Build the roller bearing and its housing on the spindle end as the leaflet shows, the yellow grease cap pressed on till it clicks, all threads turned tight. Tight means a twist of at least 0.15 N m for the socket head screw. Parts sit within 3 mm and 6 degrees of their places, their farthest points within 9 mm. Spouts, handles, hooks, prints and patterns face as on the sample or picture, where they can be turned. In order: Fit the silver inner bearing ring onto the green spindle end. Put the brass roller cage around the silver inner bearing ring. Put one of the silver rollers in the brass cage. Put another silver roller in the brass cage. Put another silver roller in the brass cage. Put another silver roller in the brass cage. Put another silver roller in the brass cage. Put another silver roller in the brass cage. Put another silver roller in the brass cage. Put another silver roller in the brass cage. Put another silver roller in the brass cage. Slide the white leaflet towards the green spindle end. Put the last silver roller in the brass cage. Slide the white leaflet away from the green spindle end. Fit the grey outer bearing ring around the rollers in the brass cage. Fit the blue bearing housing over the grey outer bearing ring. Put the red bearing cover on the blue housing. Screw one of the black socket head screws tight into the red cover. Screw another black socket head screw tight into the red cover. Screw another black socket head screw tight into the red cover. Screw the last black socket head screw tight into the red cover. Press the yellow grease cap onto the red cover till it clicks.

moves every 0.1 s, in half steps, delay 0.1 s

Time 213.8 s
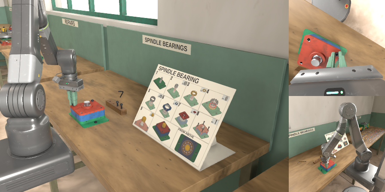C522 R411632549500600500407500538011e395492508

R499500498500614500500
R499500498500616500500
R499500498501618502500
R499500498500618500500
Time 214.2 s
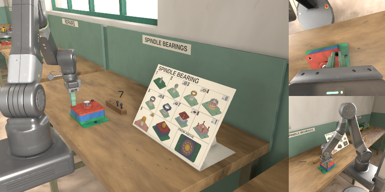C522 R411632549501600500464500593011e395492508

R499500498500616500500
R499500498500616500500
R500500500500618500500
R500500500502618499500
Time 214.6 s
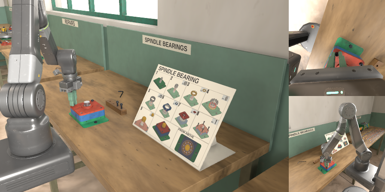C522 R411632549500600499551500586011e395492508

R500500500502616499500
R500500500500616500500
R500500500500618500500
R502500499502618499500
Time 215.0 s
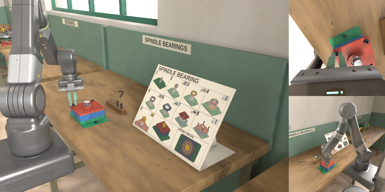C522 R411632549500600499599500514011e395492508

R502500499502618499500
R502500499500616500500
R502500499500616500500
R502500499500618500500
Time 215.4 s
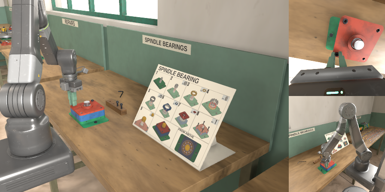C522 R411632549500600500580500440011e396492508

R502500499499618498500
R502500499499616498500
R502500499502616499500
R502500499502618499500
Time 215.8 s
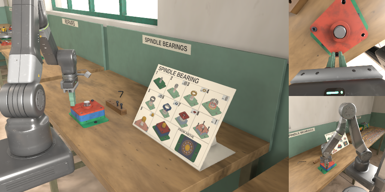C522 R411632549500600499503499400011e396492508

R502500499500618500500
R501500498500608500510
R501500498499566498508
R501500498499524498500
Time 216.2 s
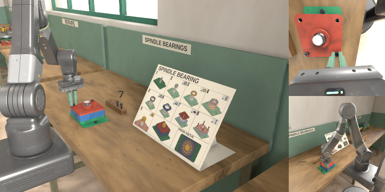C522 R411632549499600500424500435011e396492508

hold
R501500498500492500500
R501498498500448500500
R501498498501404502500
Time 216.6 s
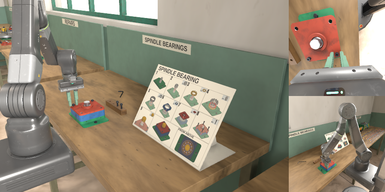C522 R411633549500600500414500449019e395492508

R499500498501386502500
R499500498500384500500
R501498498500384500500
R501498498500384500500
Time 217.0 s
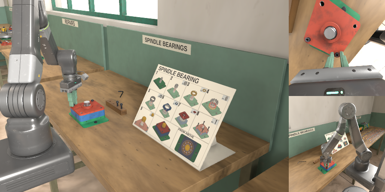C522 R411633549500600500476500403019e396492508

R501500498500382500500
R499500498501382502500
R499498498501382502500
R502498499500384500500
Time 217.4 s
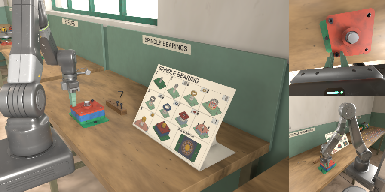C522 R411633549500600500552500415019e396492508

R501500498500384500500
R501500498500382500500
R501498498500382500500
R499498498500382500500
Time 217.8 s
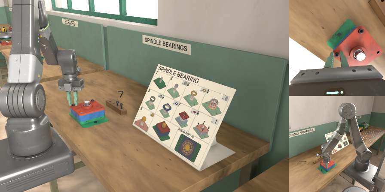C522 R411633549500600500600500499019e396492509

R499500498500384500500
R501500498500384500500
R501498498500382500500
R501498498501382502500
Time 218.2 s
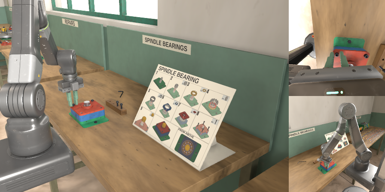C522 R411633549500600499563500577019e395492509

R499500498501384502500
R500500500500384500500
R502498499502382499500
R501498498500382500500
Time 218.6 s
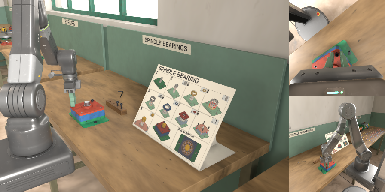C522 R411633549500600500490500600019e395492509

R501498496500384500500
R499500498500392500481
R501500498500432500500
R501500498500476500500
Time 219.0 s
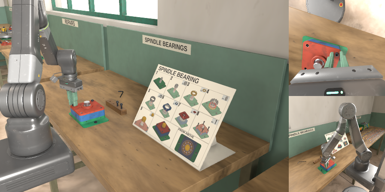C522 R411632549500600500412500547019e395492508

hold
R499498498
hold
hold
hold
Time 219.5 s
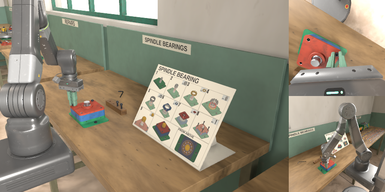C522 R411633549500600500407500537012e395492508

R501498498500548500500
R501498498500596500500
R501498498500612500500
R501498498502614499500
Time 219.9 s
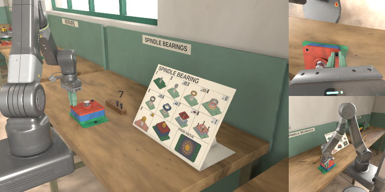C522 R411633549500600500434500575011e395492509

R501498498502614499500
R499498498500614500500
R499498498500614500500
R499498498500612500500
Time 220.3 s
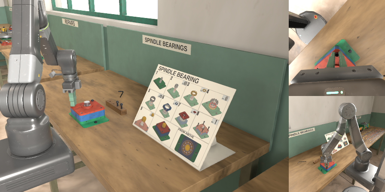C522 R411633549500600500515500599011e395492508

R500498500500612500500
R500498500500614500500
R502498499500614500500
R502498499500614500500
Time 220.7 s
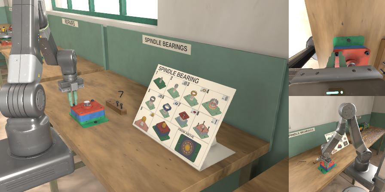C522 R411633549500600500579500561011e395493509

R502498499500614500500
R500496500502614499500
R502496499502612499500
R502496499500612500500
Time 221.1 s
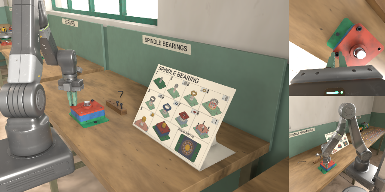C522 R411633549500600500595500468011e395493509

R502496499500614500500
R502496499502614499500
R502496499502614499500
R502496499500614500500
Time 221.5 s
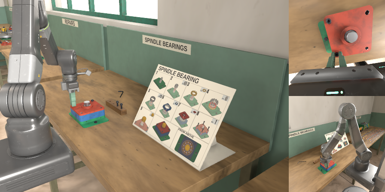C522 R411633549500600500547500412011e396493509

R502496499500612500500
R502496499499612498500
R502496499499614498500
R502496499500606500510
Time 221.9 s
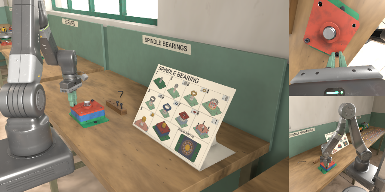C522 R411633549500600500453500412011e396493509

R501496498502566499507
hold
hold
R501496498500500500500
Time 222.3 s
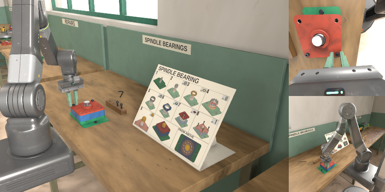C522 R411633549500600500422500437019e396492508

hold
R499500498500492500500
R499500498500452500500
R501500498500408500500
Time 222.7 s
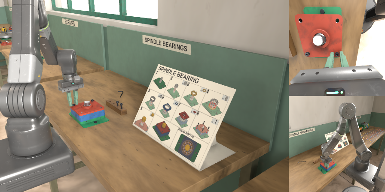C522 R411632549500600500427500432018e396492508

R501500498500390500500
R501498498500388500500
R499498498500386500500
R499498498500386500500
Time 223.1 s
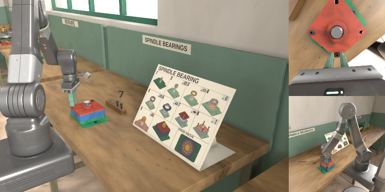C522 R411632549500600500490500400018e396492508

R501500498500386500500
R501500498500386500500
R501498498500388500500
R499498498500388500500
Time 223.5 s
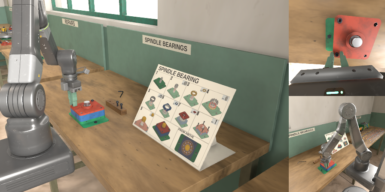C522 R411633549500600500570500429018e396492508

R499500498500386500500
R501500498500386500500
R501498498500386500500
R501498498500386500500
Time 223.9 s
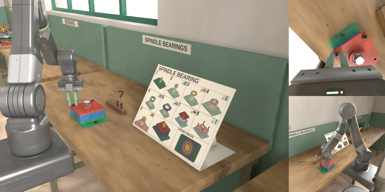C522 R411633549500600500600500507018e395492508

R502498499500386500500
R502500499500388500500
R499500498500388500500
R499498498500386500500
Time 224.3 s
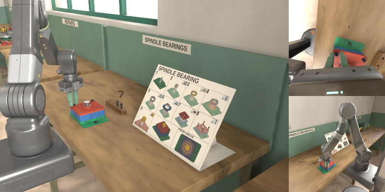C522 R411632549500600500559500581018e396492508

R501498498500386500500
R501500498500386500500
R499500498500386500500
R499498498500386500500
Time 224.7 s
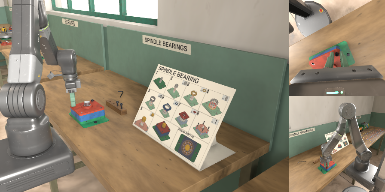C522 R411633549500600500476500597018e395492508

R501498498501388502500
R501498498501396502481
R502500499500434500500
hold
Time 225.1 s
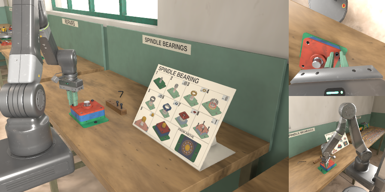C522 R411632549500600500409500541018e396492508

R499498498
hold
hold
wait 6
R501496496502546499500
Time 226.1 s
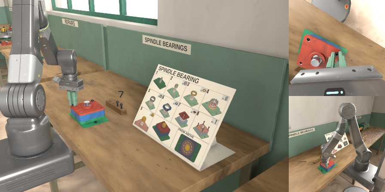C522 R411633550500600500407500538011e395492509

R501496496502594499500
R501496496500612500500
R499496498500614500500
R499496498500612500500
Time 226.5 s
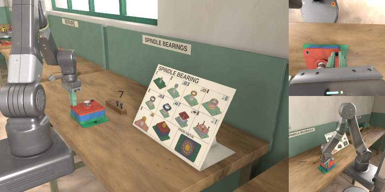C522 R411633549500600500442500582011e395492508

R499496498500612500500
R499496498500612500500
R499496498500612500500
R499496498500612500500
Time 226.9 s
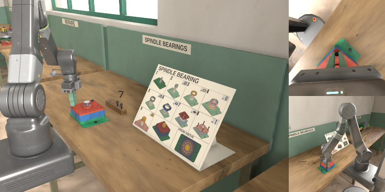C522 R411633549501600500525500597011e395492508

R499496498500612500500
R500496500500612500500
R500496500502614499500
R500496500502614499500
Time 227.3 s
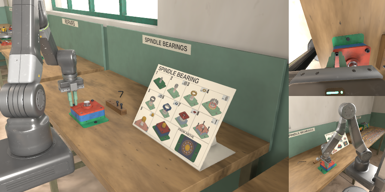C522 R411633549500600499589500545011e395493509

R500496500502612499500
R502496499502612499500
R502494499502612499500
R502494499502612499500
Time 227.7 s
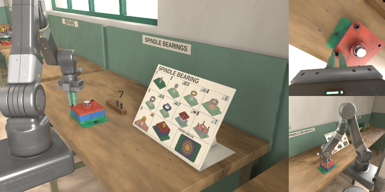C522 R411633549500600499596500471011e395492509

R502494499502612499500
R502494499500612500500
R502494499500614500500
R502494499500614500500
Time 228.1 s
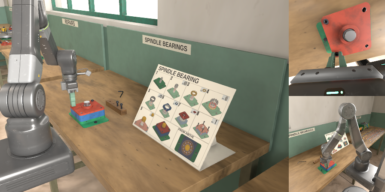C522 R411633549500600500530500405011e396492509

R504494499499612498500
R504494499499612498500
R503494497499612498500
R501496498502612499500
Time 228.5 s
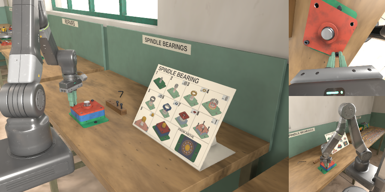C522 R411633549500600500447499415011e396492509

R501496498502606499515
R501496498500568500500
hold
R502496499500506500500
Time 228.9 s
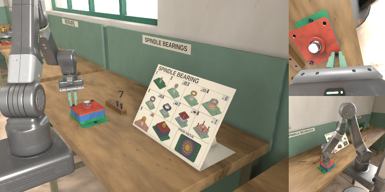C522 R411633549500600500405500469012e396492508

hold
hold
hold
hold
hold
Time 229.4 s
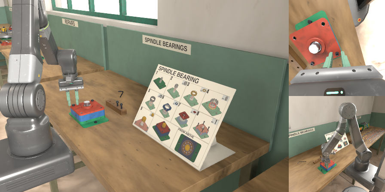C522 R411632549500600500404500471026e396492508

hold
R499500498
R499502498
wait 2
R501498498
R501494498
R504480499
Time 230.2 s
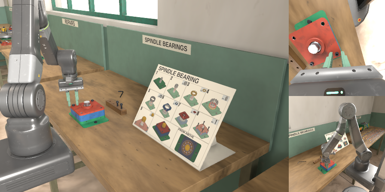C522 R411633549500600500404500471026e396492508

R511464501500492500500
R531458506500466500500
R552460514500436500500
R563472516500412500500
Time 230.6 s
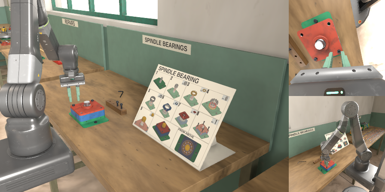C522 R414626550500600500408500460026e397490503

R563482516500396500500
R563490516499390498500
R563496516501388498500
R561500516500388500500
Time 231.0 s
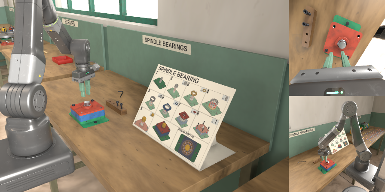C522 R428622554500600500460500409026e403490503

R561502516500388500500
R563504516500386500500
R562506514500386500500
R561508516502388499500
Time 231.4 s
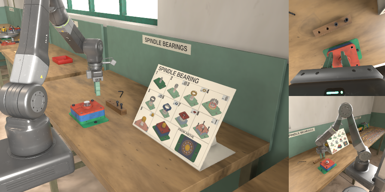C522 R442622558500600500543500410026e410493507

R561510516502390499500
R560514514499396498500
R558516515499410498500
R547518512500442500500
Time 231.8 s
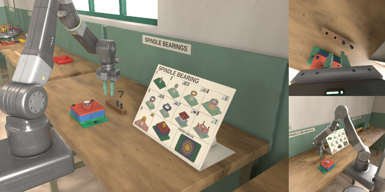C522 R454624562499600500592501462026e418497513

R531518506502474499500
R515510502502490499500
hold
hold
